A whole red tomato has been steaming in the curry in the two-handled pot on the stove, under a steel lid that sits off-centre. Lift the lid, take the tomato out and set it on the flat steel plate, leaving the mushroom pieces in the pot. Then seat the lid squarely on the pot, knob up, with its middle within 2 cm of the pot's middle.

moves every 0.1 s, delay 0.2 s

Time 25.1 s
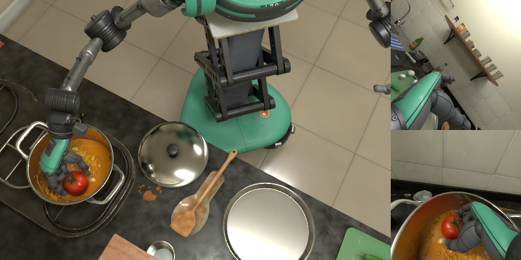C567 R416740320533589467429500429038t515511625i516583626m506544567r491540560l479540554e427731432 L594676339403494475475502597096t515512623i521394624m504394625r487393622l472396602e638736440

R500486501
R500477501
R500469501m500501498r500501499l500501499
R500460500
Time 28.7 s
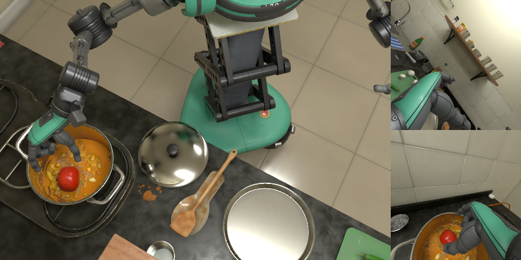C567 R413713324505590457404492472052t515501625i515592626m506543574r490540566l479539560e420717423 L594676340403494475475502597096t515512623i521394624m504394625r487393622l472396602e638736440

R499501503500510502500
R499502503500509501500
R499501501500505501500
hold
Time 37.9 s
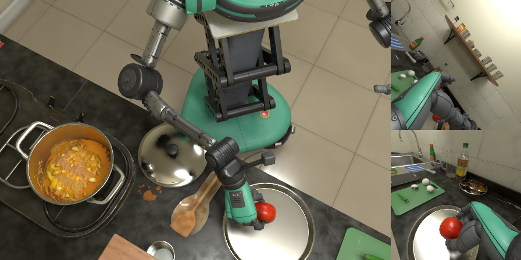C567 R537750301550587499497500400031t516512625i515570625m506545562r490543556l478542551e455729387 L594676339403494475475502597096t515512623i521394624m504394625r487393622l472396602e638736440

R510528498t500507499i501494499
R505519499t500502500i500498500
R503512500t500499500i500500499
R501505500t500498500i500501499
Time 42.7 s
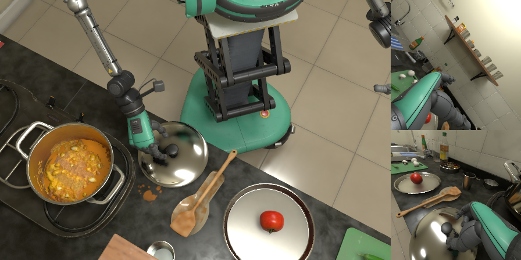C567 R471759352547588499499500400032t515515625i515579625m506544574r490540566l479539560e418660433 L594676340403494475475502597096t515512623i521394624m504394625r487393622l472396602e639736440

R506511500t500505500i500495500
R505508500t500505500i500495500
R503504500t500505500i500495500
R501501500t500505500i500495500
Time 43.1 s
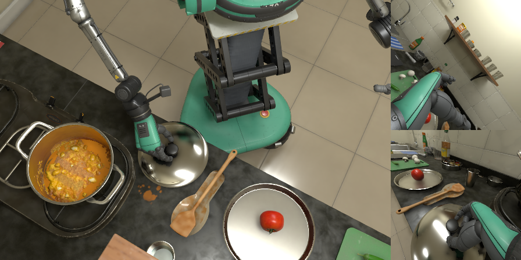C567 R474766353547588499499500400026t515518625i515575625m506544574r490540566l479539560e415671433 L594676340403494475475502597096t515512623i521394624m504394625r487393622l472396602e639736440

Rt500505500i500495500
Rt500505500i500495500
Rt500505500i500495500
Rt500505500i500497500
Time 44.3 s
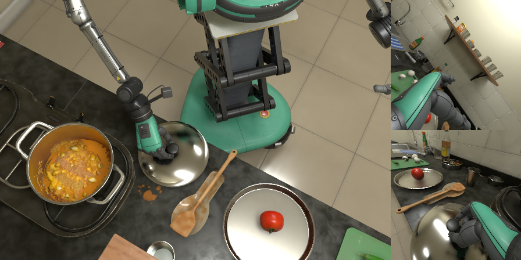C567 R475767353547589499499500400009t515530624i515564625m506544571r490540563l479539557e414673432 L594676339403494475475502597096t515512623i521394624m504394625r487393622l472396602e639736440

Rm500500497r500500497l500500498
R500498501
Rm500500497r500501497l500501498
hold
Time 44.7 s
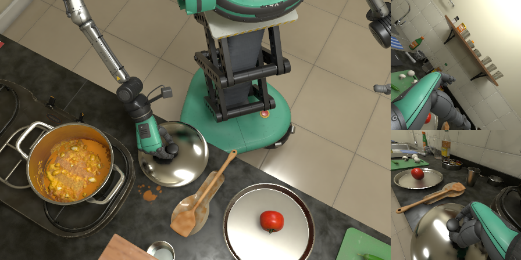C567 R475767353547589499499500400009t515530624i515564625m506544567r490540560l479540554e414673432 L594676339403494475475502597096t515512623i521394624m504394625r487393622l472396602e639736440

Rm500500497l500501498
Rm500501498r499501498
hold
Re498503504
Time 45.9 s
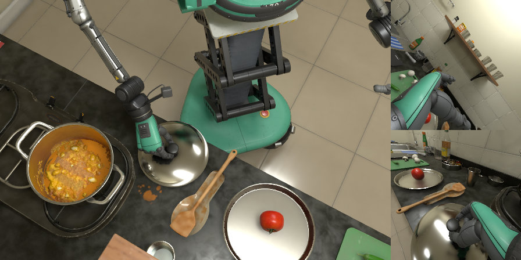C567 R475766353547589499499500400010t515530624i515564625m506545562r490543556l478541551e413677436 L594676339403494475475502597096t515512623i521394624m504394625r487393622l472396602e638736440

R500468500e505475508
R500458501e510463509
R500450501t501510497i502490497e515455512
R501446500t501512496i502488496e514465519
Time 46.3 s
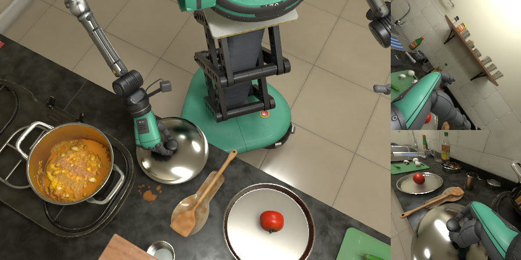C567 R475756353546589499498500400010t515530624i515564625m506545562r490543556l478541551e414671438 L593676339403494475475502597096t515512623i521394624m504394625r487393622l472396602e638736440

R501444500t501514496i502486496e509484527
R501443501500501499500t501517495i502485496
R500444501500505499500t502518494i503484495
R497445500500510499500t503519494i503483495
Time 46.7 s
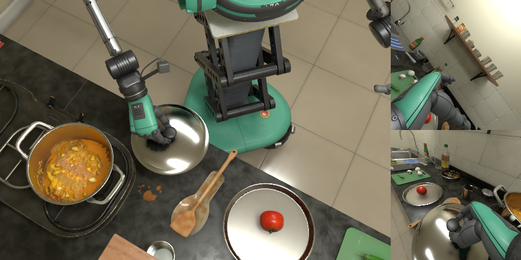C567 R475734353546589499498500400009t515530624i515563625m506545562r490543556l478541551e419657446 L594676339403494475475502597096t515512623i521394624m504394625r487393622l472396602e638736440

R488449496500513499500i503483494
R479454492500516499500e504501516
R467466487500517499500e497511508
R457478484500518499500e496509502
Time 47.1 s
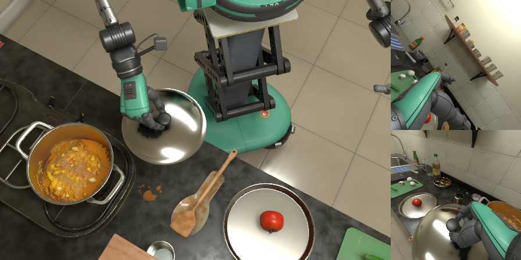C567 R471711351546589492483499402008t515531624i516563625m506545562r490543556l478541551e423654457 L594676340403494475475502597096t515512623i521394624m504394625r487393622l472396602e638736440

R452491482500519500500e496507497
R451498481500519500500e497502494
R451501480500518500500
R450502480500517500500
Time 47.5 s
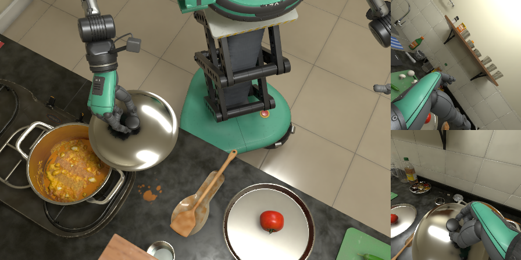C567 R453703344542588479457500410008t515531624i516562624m506545562r490543556l478541551e422657459 L593676339403494475475502597096t515512623i521394624m504394625r487393622l472396602e638736440

R449503481500514501500
R449504481500511501500
R453509482
R460514484
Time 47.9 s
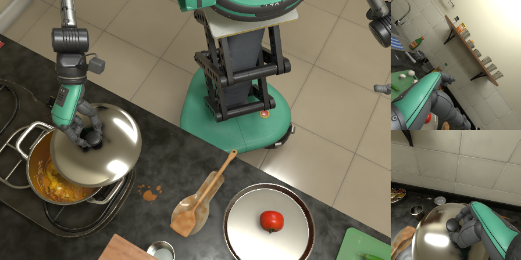C567 R431704335537588471438500422008t515531624i516562624m506545562r490543556l478541551e421656455 L594676339403494475475502597096t515512623i521394624m504394625r487393622l472396602e638736440

R472514488
R483512493
R493506497
R498501500
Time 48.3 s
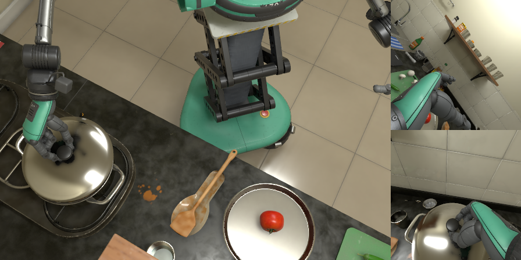C567 R416709329536588470435500424008t515531624i516562624m506545562r490543556l478541551e418661448 L593676339403494475475502597096t515512623i521394624m504394625r487393622l472396602e638736440

R500499501
R500499501500501500500
hold
hold
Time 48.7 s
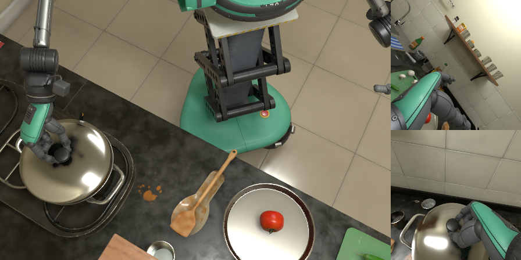C567 R415711328536588470435500424008t515531624i516562624m506545562r490543556l478541551e417661447 L594676339403494475475502597096t515512623i521394624m504394625r487393622l472396602e638736440

R500502502t504519494i502484495
R499504503499500499500
R499506503
R500507502
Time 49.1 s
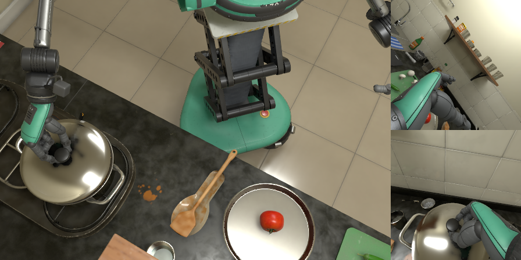C567 R415712329536588470435500424008t515531624i516562624m506545562r490543556l478541551e418661447 L594676339403494475475502597096t515512623i521394624m504394625r487393622l472396602e638736440

R500507501
R501506501
R502505500500500499500
R503503500500500498500
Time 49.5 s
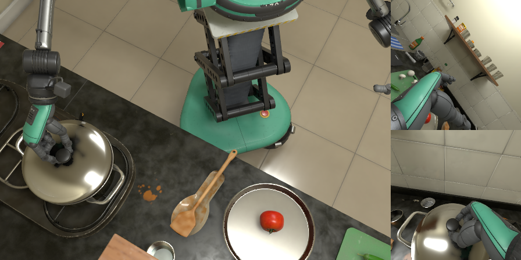C567 R415714329536588469435500424008t516531624i516562624m506545562r490543556l478541551e417661448 L593676339403494475475502597096t515512623i521394624m504394625r487393622l472396602e638736440

R502503501499500497500
R500504502499500496500
R499503500
R499502498
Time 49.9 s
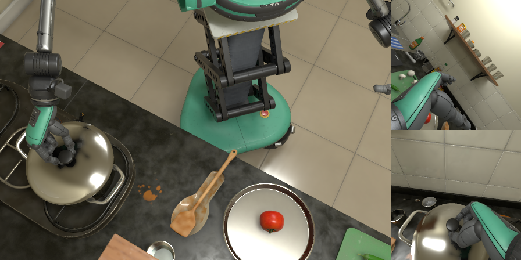C567 R416717329539586468435502424008t516531624i516562624m506545562r490543556l478541551e417662448 L594676339403494475475502597096t515512623i521394624m504394625r487393622l472396602e638736440

R499501499500500499500
Rt503514496i502488497
Rt501505499i501496499
R500500500t500499500i500501500
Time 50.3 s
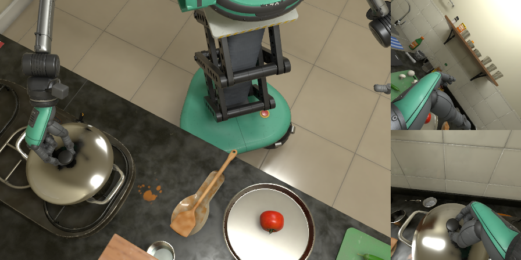C567 R415717329541585467435502424008t515531624i516562624m506545562r490543556l478541551e417663448 L594676340403494475475502597096t515512623i521394624m504394625r487393622l472396602e638736440

R500499500t500499500i500502500
R500498500t500499500i500502500
R500497500t500498500i500502500
R500496500t500494500i499506501m500499502r500499501l500499501
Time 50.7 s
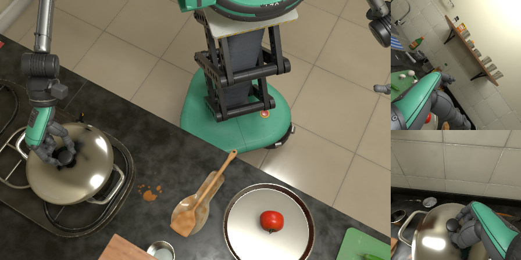C567 R415717329541585468435503424011t515529624i516563624m506545562r490543556l478541551e417663448 L594676340403494475475502597096t515512623i521394624m504394625r487393622l472396602e638736440

Rt500487500i499514501m500498506r500499502l500499504
Rt500484499i499518500m500498507r500498506l500499503
Rt500490500i500510500m500499507r500499504l501499506
Rt500497500m500500506r500497504
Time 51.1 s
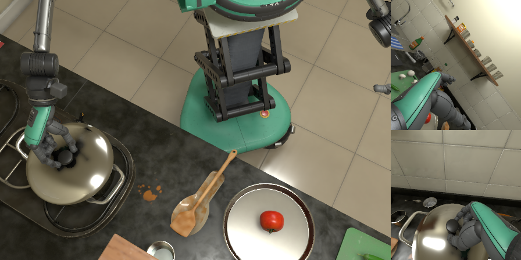C567 R415716329541585468435503424025t515519624i515574626m506544566r490542557l478540554e417663448 L594676340403494475475502597096t515512623i521394624m504394625r487393622l472396602e638736440

Ri500498500r500498503l501499504
Rr500499503
R501495501t500495500i500504500m500500501
R501488501t500491500i500509500r500500502
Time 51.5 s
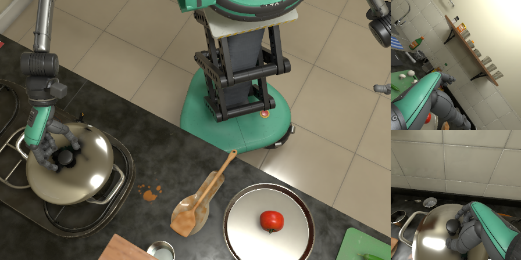C567 R415716329541585468435503424034t515513624i515581625m506543573r490539563l479539559e417663448 L594676339403494475475502597096t515512623i521394624m504394625r487393622l472396602e638736440

R501478502r500501502
R503468505
R508462512
R515462522
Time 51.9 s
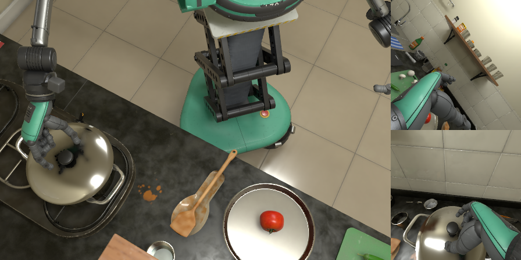C567 R416709330541585468435503424046t515505624i515589625m506543574r490540566l479539559e417663449 L594676339403494475475502597096t515512623i521394624m504394625r487393622l472396602e638736440

R519467530
R521474533
R518482528501499500500e507505526
R513488520e501514516
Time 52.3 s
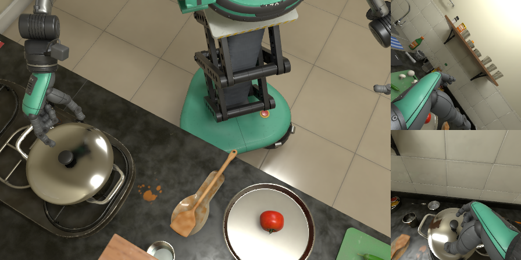C567 R422695340541585467434503425047t515504624i515589625m506543574r490540566l479539559e420659458 L594676339403494475475502597096t515512623i521394624m504394625r487393622l472396602e638736440

R507494511e498514508
R502497504
hold
hold
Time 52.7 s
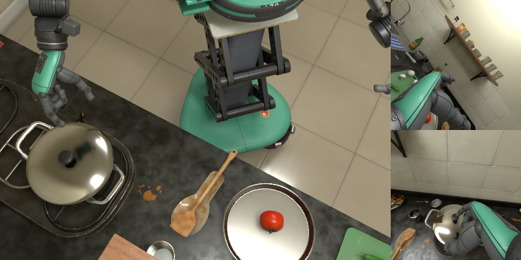C567 R427690347541585468435503424047t515504624i515589625m506543574r490540566l479539559e422663466 L594676340403494475475502597096t515512623i521394624m504394625r487393622l472396602e638736440

hold
hold
hold
R500501500
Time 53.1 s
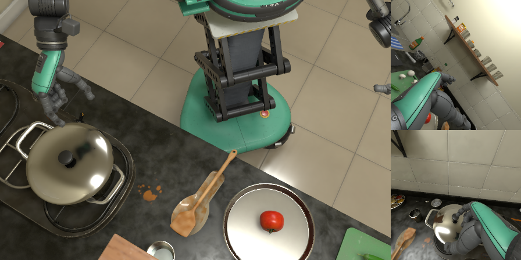C567 R427690347541585468435503424047t515504624i515589625m506543574r490540566l479539559e422663466 L594676340403494475475502597096t515512623i521394624m504394625r487393622l472396602e638736440

hold
hold
hold
hold
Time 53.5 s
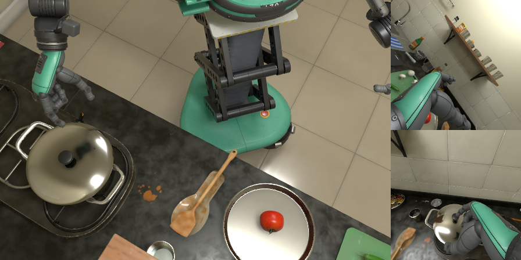C567 R427690347541585468435503424047t515504624i515589625m506543574r490540566l479539559e422663466 L594676340403494475475502597096t515512623i521394624m504394625r487393622l472396602e638736440

hold
hold
hold
hold
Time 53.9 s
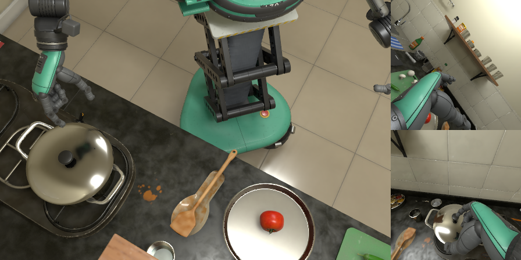C567 R427690347541585468435503424047t515504624i515589625m506543574r490540566l479539559e422663466 L594676340403494475475502597096t515512623i521394624m504394625r487393622l472396602e638736440

hold
hold
hold
hold
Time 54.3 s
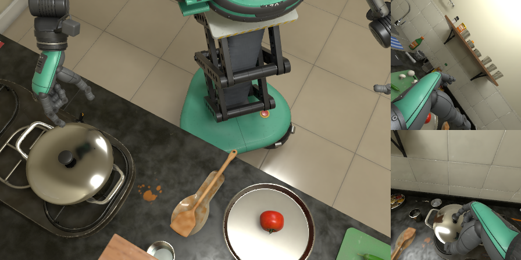C567 R427690347541585468435503424047t515504624i515589625m506543574r490540566l479539559e422663466 L594676340403494475475502597096t515512623i521394624m504394625r487393622l472396602e638736440

hold
hold
hold
hold
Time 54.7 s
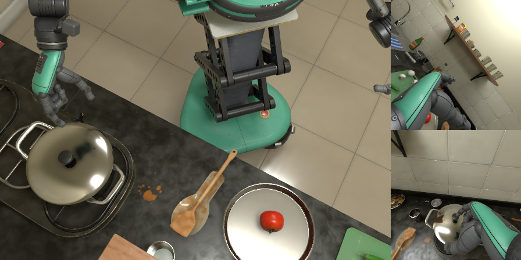C567 R427690347541585468435503424047t515504624i515589625m506543574r490540566l479539559e422663466 L594676340403494475475502597096t515512623i521394624m504394625r487393622l472396602e638736440

done
